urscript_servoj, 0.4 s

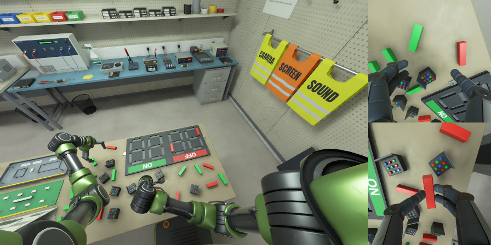R joints -68 0 115 -33 -90 -130, 287 133 875, 0 1 -100, -98 -19 0, 13, tips 0 -15 145, 12 15 147, -12 15 147. L joints 34 27 78 36 -93 117, 577 475 873, -7 -3 -100, 80 -59 -4, 85, tips 0 51 145, 12 -50 147, -12 -50 146. Torso joints 624. Base. Camera 109 -12 1626, 63 -12 -76, -19 -98 0
servoj([-1.1895, -0.0049, 2.0035, -0.5703, -1.5634, -2.2695]) # right
rq_move(228) # right
set_thumb([0.000, -0.015, 0.145]) # right
set_index([0.012, 0.015, 0.147]) # right
set_middle([-0.012, 0.015, 0.147]) # right
servoj([0.5870, 0.4718, 1.3583, 0.6357, -1.6153, 2.0434]) # left
rq_move(84) # left
set_thumb([0.000, 0.051, 0.145]) # left
set_index([0.012, -0.050, 0.147]) # left
set_middle([-0.012, -0.050, 0.146]) # left
set_torso([0.624])
set_base([0.000, 0.000, 0.0000])

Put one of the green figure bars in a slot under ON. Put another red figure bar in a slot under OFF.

rq_move(254) # right
set_thumb([0.000, -0.005, 0.141]) # right
set_index([0.012, 0.006, 0.143]) # right
set_middle([-0.012, 0.007, 0.144]) # right
servoj([0.6201, 0.4556, 1.3674, 0.5756, -1.4692, 2.3138]) # left
rq_move(82) # left
set_thumb([0.000, 0.052, 0.145]) # left
set_index([0.012, -0.052, 0.146]) # left
set_middle([-0.012, -0.051, 0.146]) # left
set_base([0.000, 0.000, -0.0001])
